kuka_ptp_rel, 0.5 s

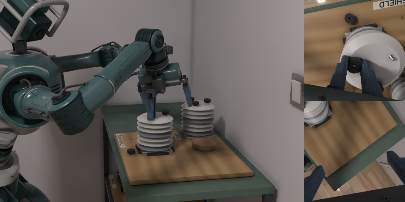R joints 106 74 -76 109 -77 93 154, 435 -325 241, 33 22 -92, 87 -46 20, 110. L joints 99 -9 -81 67 95 -100 -130, 436 -120 153, 0 0 -100, 45 89 0, 22. Torso joints 322. Base. Camera 77 -1545 582, 24 94 -25, 97 -24 0

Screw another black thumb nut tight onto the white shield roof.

R: PTP_REL {A1 -0.05, A2 0.06, A3 -0.02, A4 0.09, A5 -0.03, A6 -0.08, A7 0.01}
L: PTP_REL {A1 0.23, A2 0.10, A3 -0.44, A4 0.07, A5 0.38, A6 0.33, A7 11.35}
L: GRIP(11.7)
